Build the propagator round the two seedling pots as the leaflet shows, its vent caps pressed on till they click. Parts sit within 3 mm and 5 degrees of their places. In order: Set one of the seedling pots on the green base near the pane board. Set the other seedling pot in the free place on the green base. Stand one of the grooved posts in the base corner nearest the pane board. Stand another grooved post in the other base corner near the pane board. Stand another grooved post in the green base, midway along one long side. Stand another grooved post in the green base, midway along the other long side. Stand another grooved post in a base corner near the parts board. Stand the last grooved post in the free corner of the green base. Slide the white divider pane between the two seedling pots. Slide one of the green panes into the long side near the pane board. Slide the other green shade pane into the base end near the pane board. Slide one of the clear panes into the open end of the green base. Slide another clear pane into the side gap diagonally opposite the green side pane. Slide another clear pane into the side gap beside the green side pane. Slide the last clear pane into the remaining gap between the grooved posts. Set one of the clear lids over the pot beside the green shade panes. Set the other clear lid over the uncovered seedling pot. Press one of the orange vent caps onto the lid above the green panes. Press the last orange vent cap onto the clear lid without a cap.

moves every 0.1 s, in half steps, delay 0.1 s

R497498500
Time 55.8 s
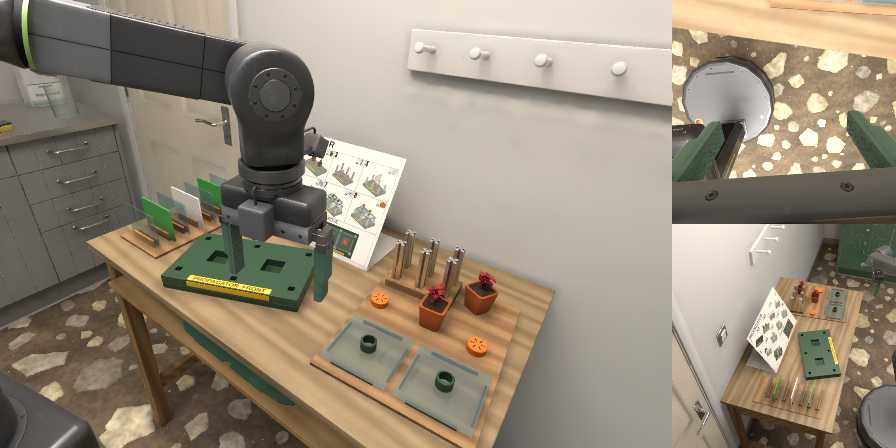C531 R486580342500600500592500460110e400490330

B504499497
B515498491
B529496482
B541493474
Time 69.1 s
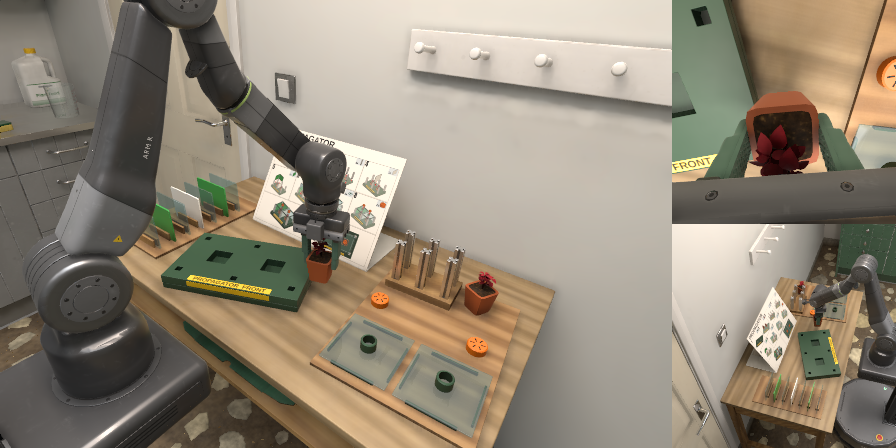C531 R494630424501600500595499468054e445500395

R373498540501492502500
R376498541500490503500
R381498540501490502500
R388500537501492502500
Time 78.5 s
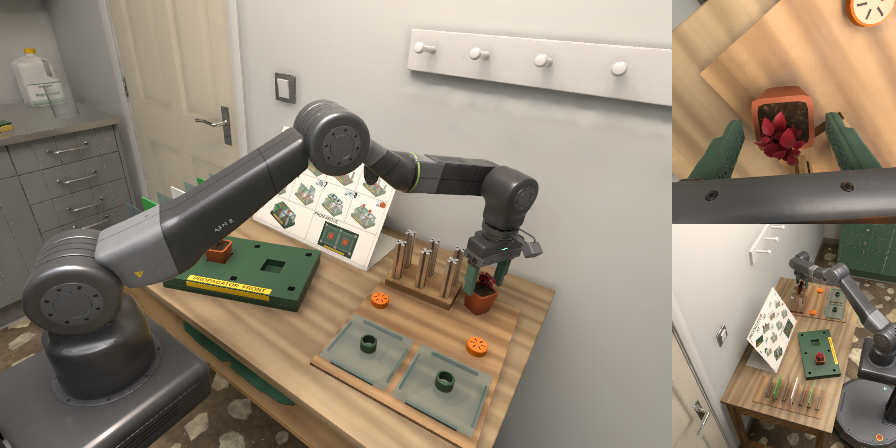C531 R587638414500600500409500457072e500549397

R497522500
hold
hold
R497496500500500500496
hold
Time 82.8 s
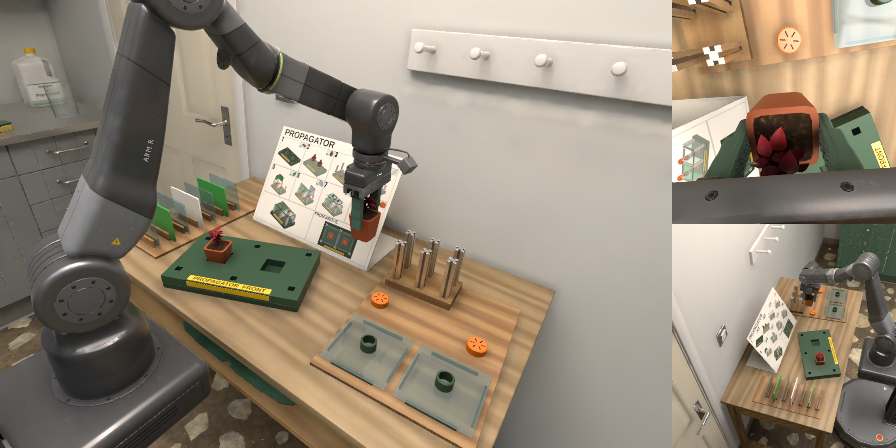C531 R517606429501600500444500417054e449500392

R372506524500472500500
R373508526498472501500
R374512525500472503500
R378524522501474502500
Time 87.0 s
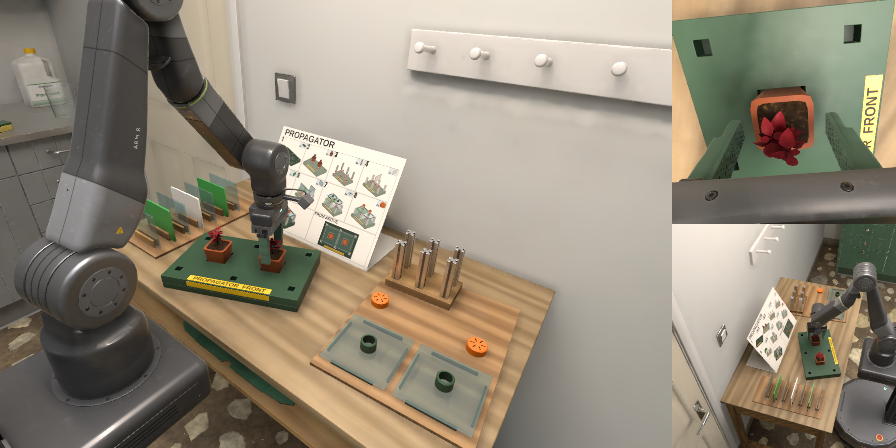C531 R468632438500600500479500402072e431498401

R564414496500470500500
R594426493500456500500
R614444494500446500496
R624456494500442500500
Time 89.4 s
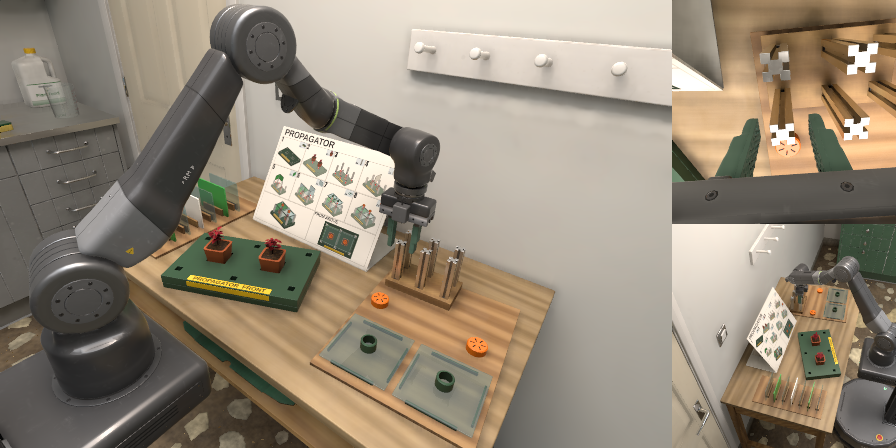C531 R543628434500600500585500447043e472519404

R497522500
hold
hold
R499498498500500500460
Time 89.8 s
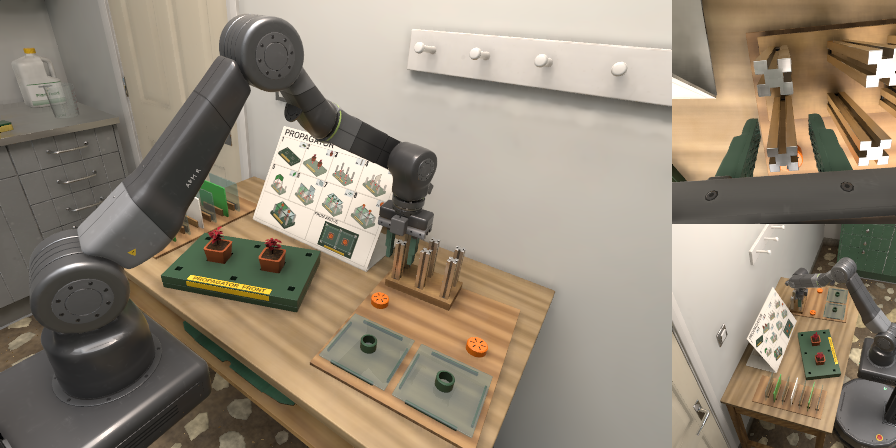C531 R543632434500600500585500447043e473520404

R499498498500500500460
R497498500500500500460
R497498500500500500460
hold
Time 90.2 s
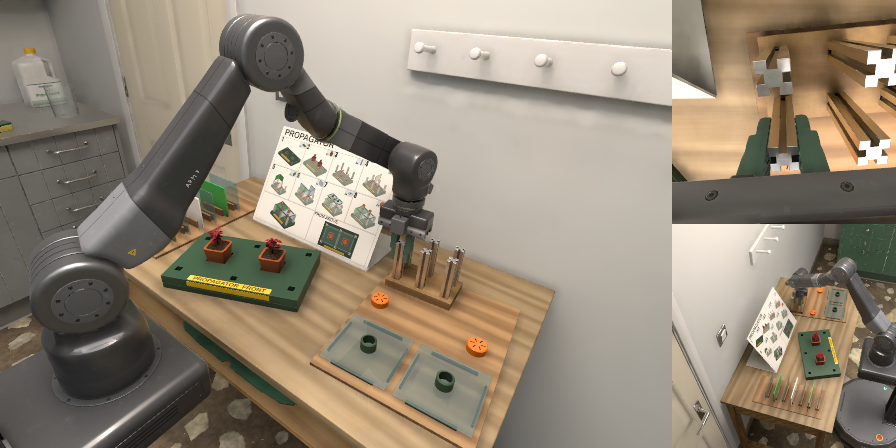C531 R543632434500600500585500447020e473520404

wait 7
R494498499
hold
hold
hold
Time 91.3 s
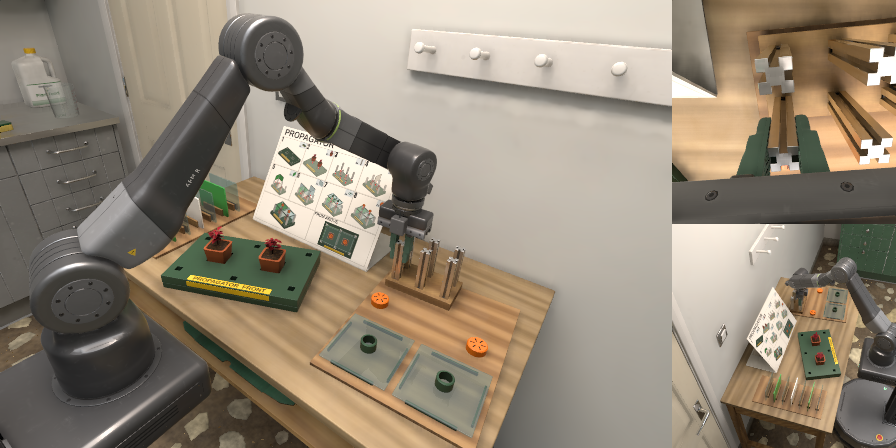C531 R543632434500600500585500447020e473520404

R497474500
R497450500
R494430499
R491422501
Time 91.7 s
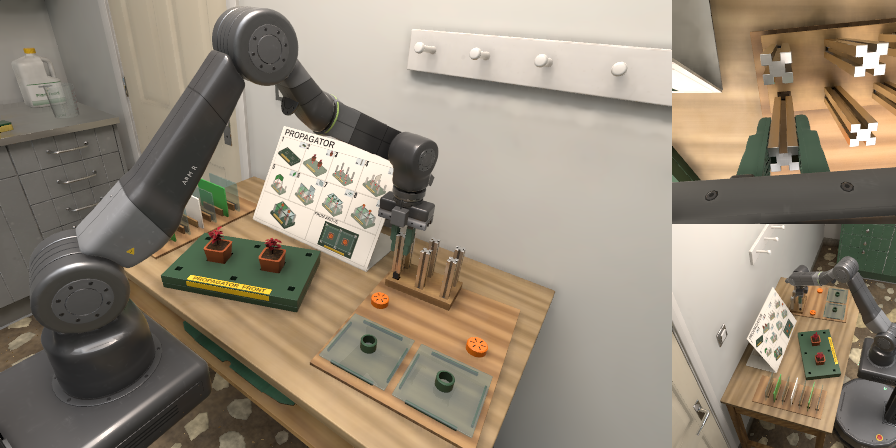C531 R543625434500600500585500447020e471518403

R485430503500498500500
R481452504
R487476502
hold
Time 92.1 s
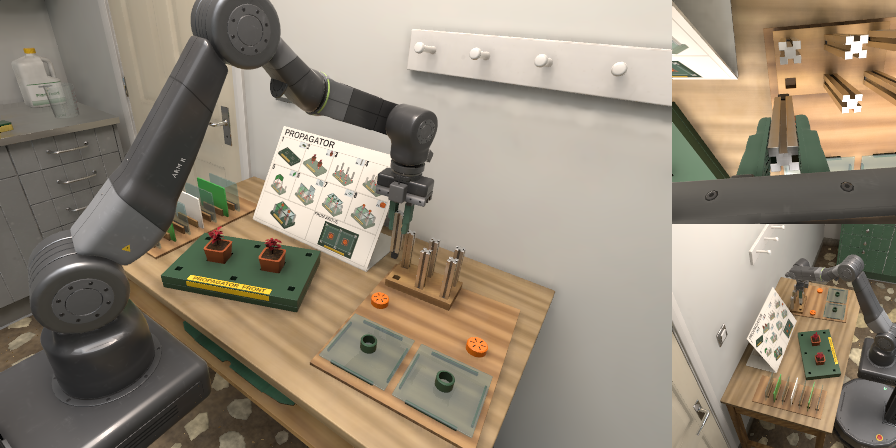C531 R540612434500600500585500448020e465512400

hold
hold
R476498505500498500500
R451498511500496500500
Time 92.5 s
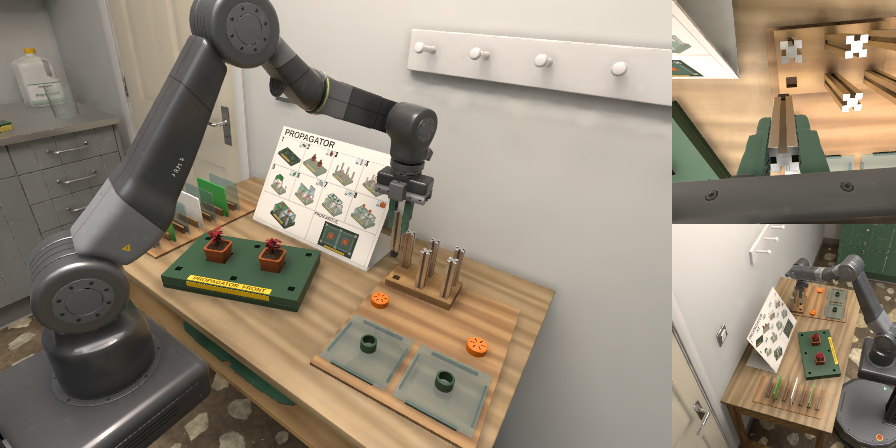C531 R540612435499600500585500448020e465512400

R421498520500494497500
R398500527502492499500
R385500529500492500500
R382500529498490501500
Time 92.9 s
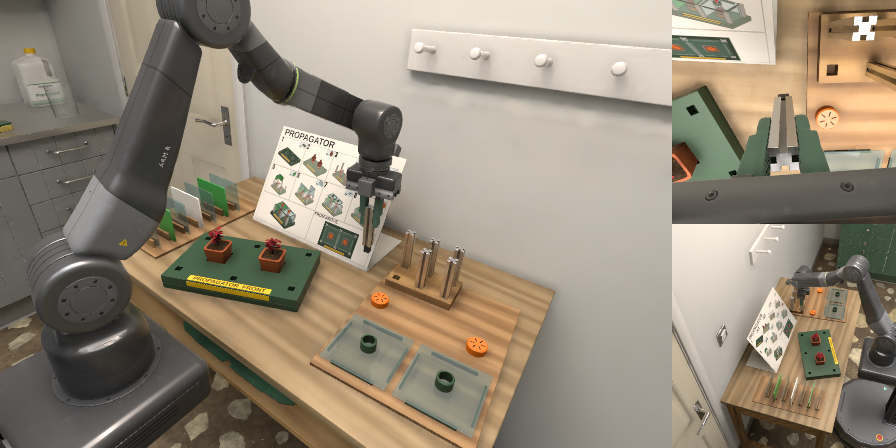C531 R521613440500600500588500452020e455506400

R381500530498490501500
R381500530501490502500
R379500531501490502500
R381500530501492502500
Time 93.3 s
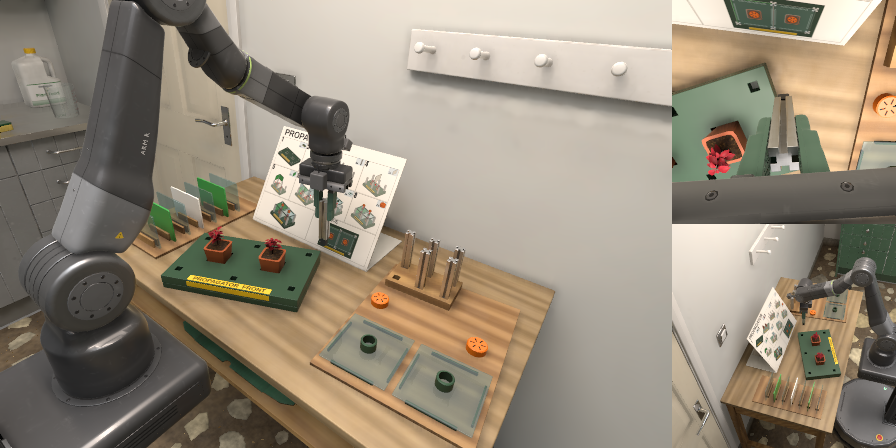C531 R495613446500600500591500459020e440499399

R381500530501492502500
R381500530500490500500
R381500530500490500500
R381500530501490502500
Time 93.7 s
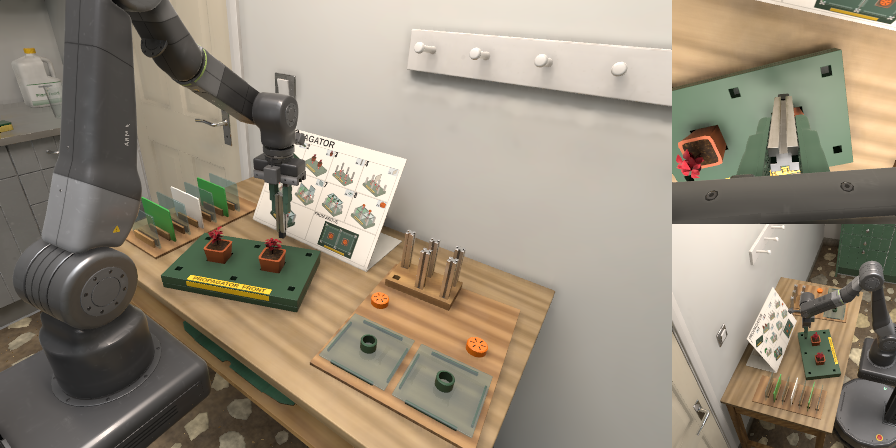C531 R469613454501600500594499466020e427495397

R381500530501490502500
R381502530501490502500
R381502530501490502500
R384506530500492503500
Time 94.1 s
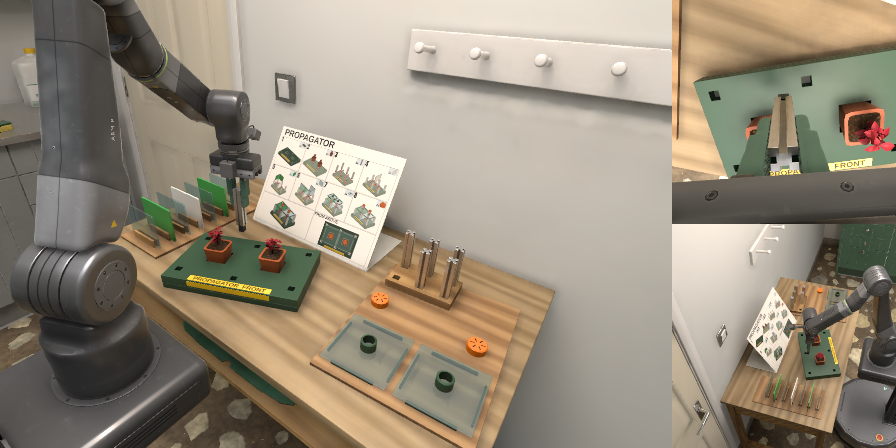C531 R443614460501600500596499473020e417494396

R392514529500492503500
R409524524501492502500
R445534513
R482536503
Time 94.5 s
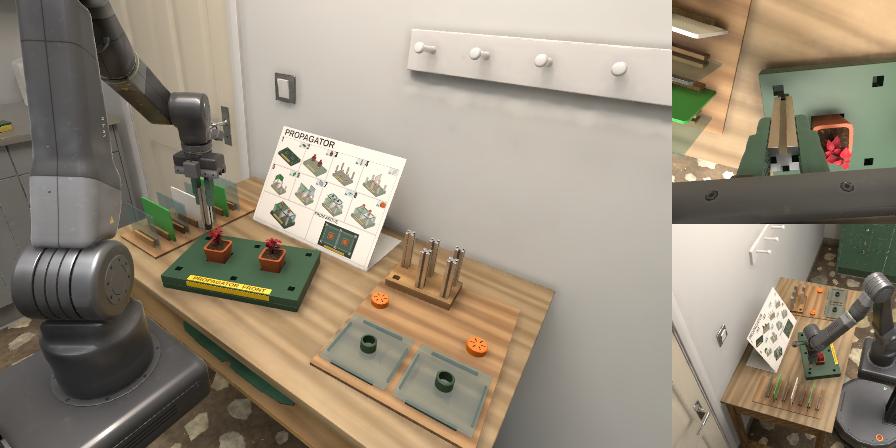C531 R421618466500600500598500479020e408495400

R501522502
R503508500500500500500
hold
hold
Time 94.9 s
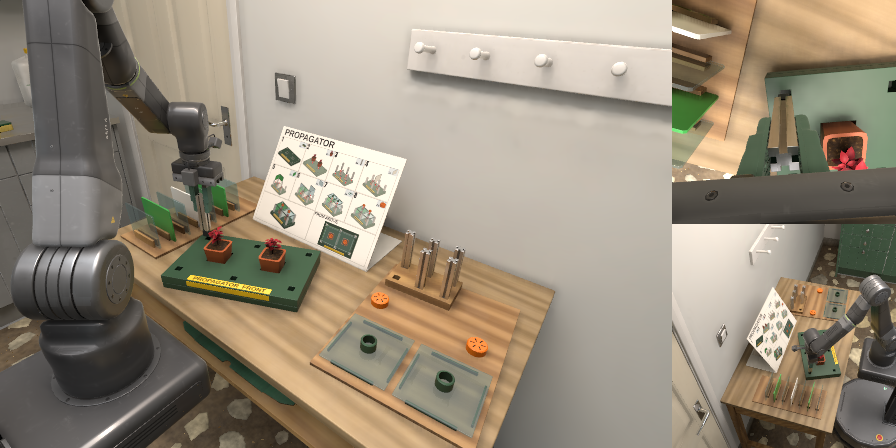C531 R420623466500600500598500479020e407497404

hold
hold
R503498498
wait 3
R502500499
R502506499
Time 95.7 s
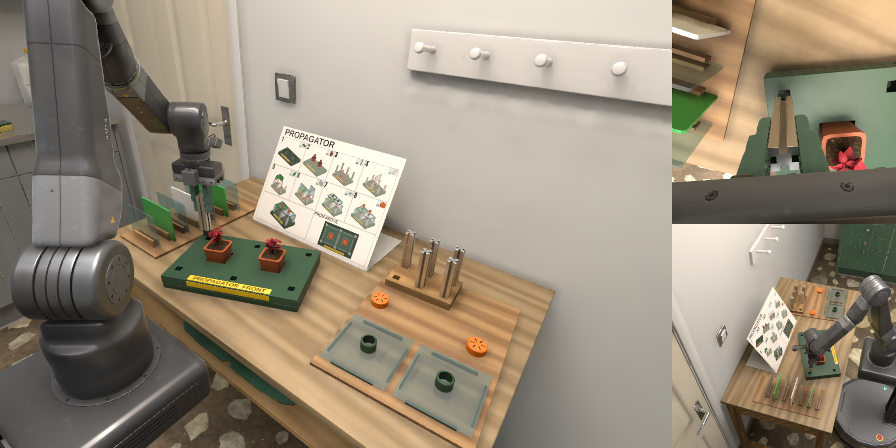C531 R420623466500600500598500479020e407497404

R502510499
R502510499
R500510497
R500510497
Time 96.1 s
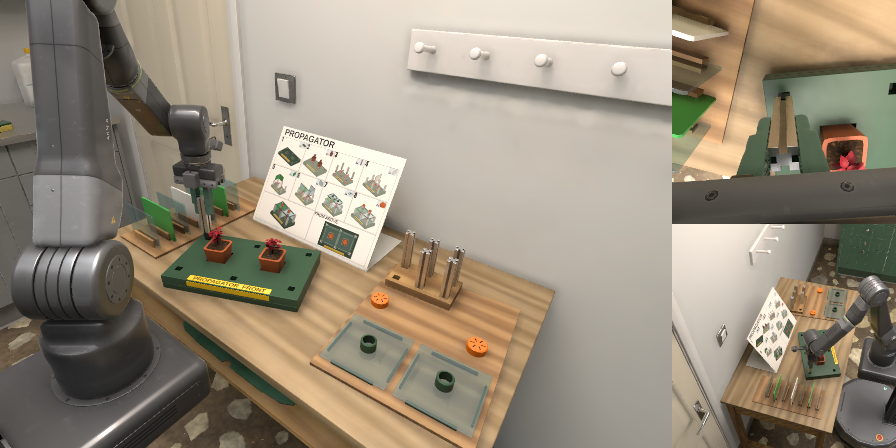C531 R421625467500600500598500479020e407497406

R500510497
R500510497
R500508497
R500508497
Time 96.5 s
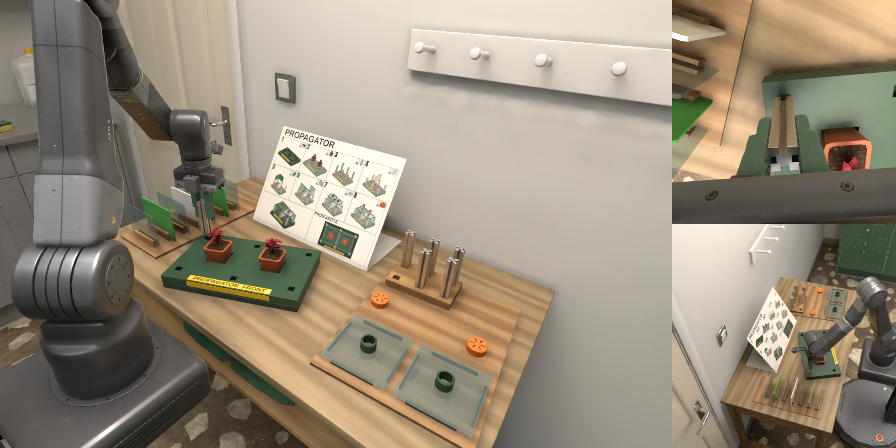C531 R421627467500600500598500479020e407498407

R500510497
R500510497
R500510497
hold
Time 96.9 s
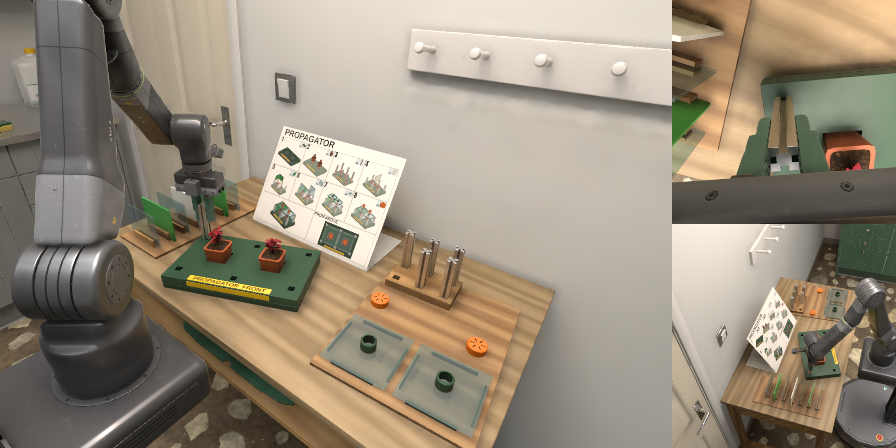C531 R421630466500600500598500479020e407499409

R500498497
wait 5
R500498497500500500522
hold
hold
hold
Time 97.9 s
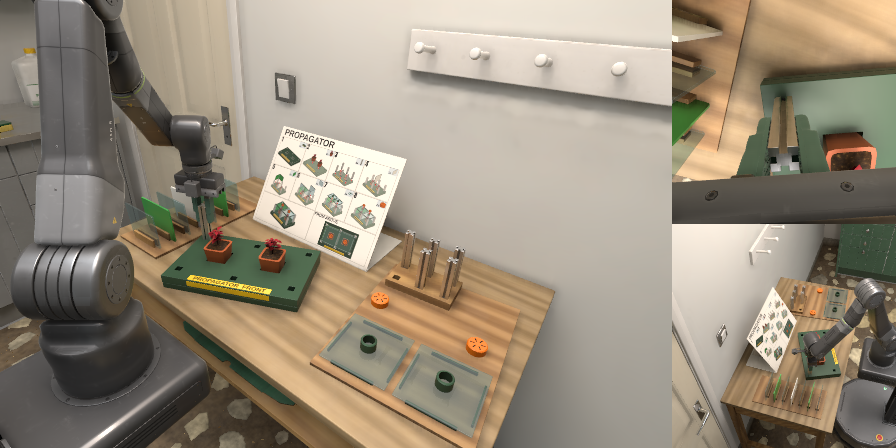C531 R421630466500600500598500479020e407499410

hold
hold
hold
R502486499
R500466497
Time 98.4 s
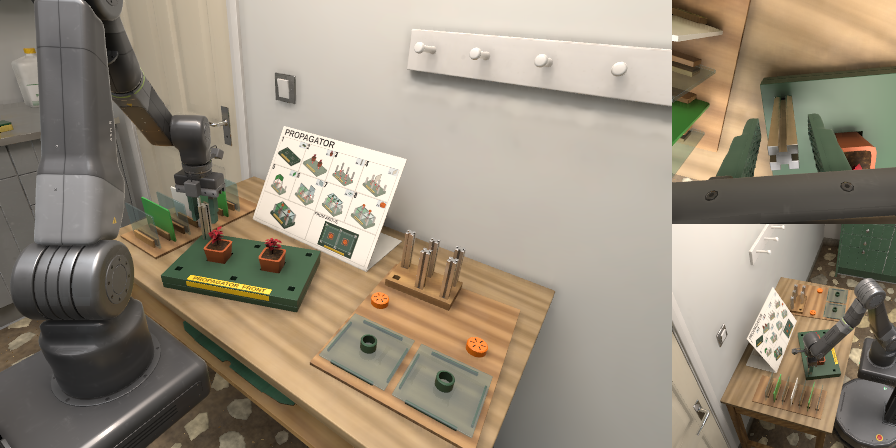C531 R421630466500600500598500479042e407499409

R500452497
R500446497
R514446495
R533446488500502500500
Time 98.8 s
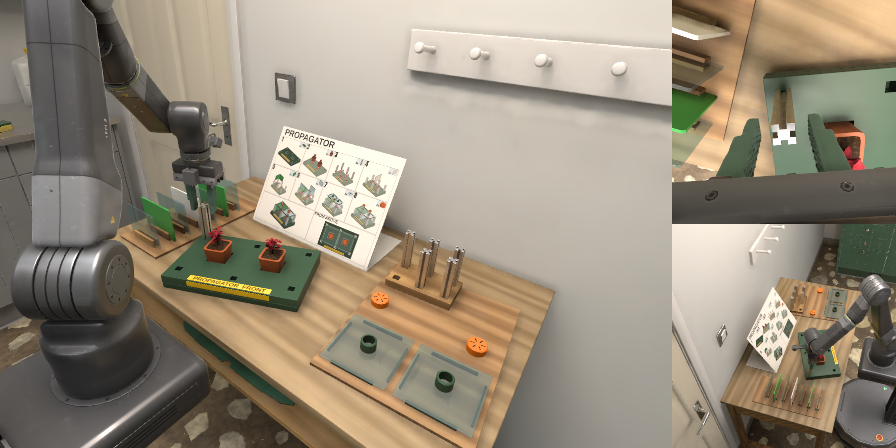C531 R421621466500600500598500479042e407496403

R571462478500506500500
R605482468500508500500
R623494462500508500500
R628500459500510500500
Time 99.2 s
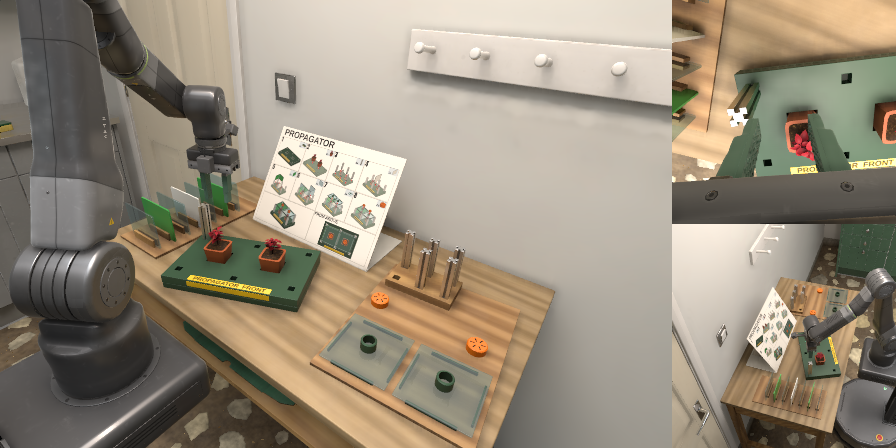C531 R435613462500600500597500475042e413493396

R628502459499510498500
R628502461499508498500
R628502461499508498500
R629504460499510498500
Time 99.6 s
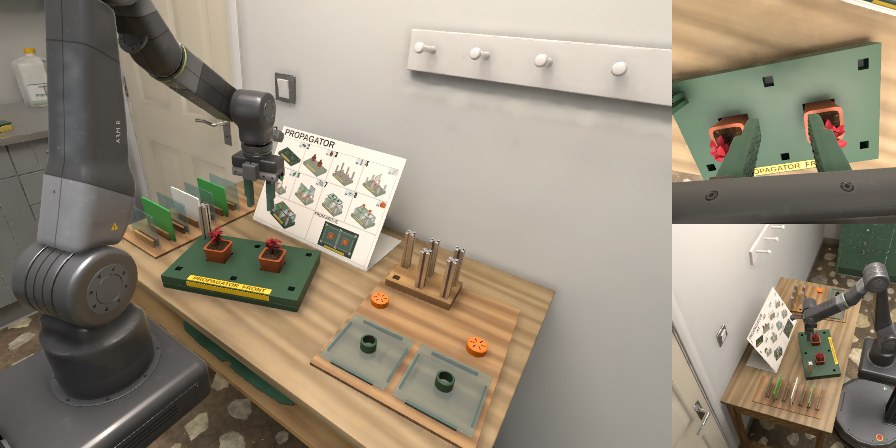C531 R467613453499600500595501468042e426495396

R629504460499510498500
R628502461500510497500
R628502461500510497500
R627502460499508498500
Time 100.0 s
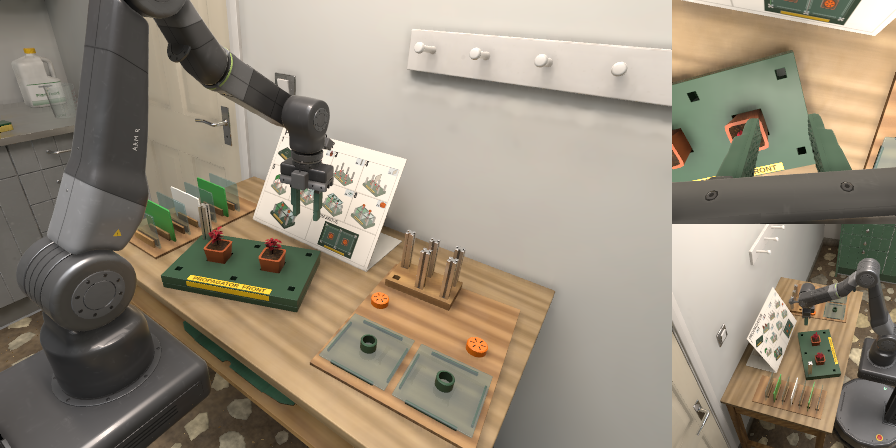C531 R495613444500600500592500461042e440499397

R628502461499508498500
R628504461499510498500
R625504461502510499500
R625502461502508499500
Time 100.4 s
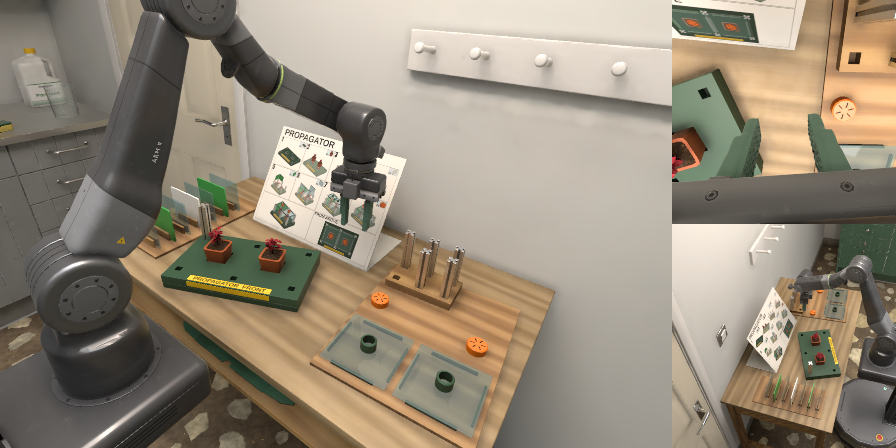C531 R520614437499600500589500455042e453504399

R621500462499508498500
R616502465499508498500
R593500472500508497500
R564500478500506497500
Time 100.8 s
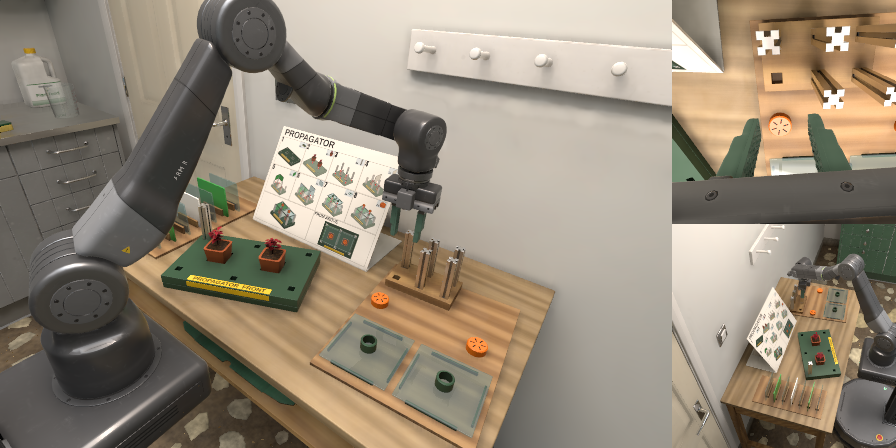C531 R547615429499600500586501450042e470514398

R532498489
R510498497
hold
R496498501500500500500
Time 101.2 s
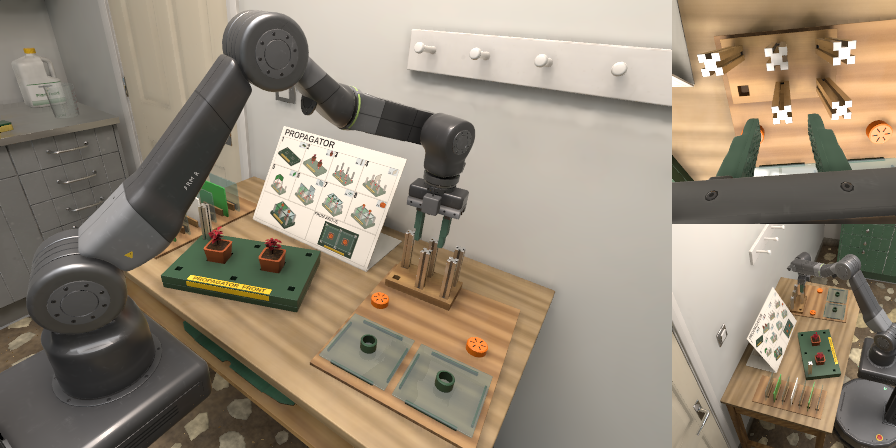C531 R556615426500600500585500447042e476519398

hold
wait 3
R494498502
hold
hold
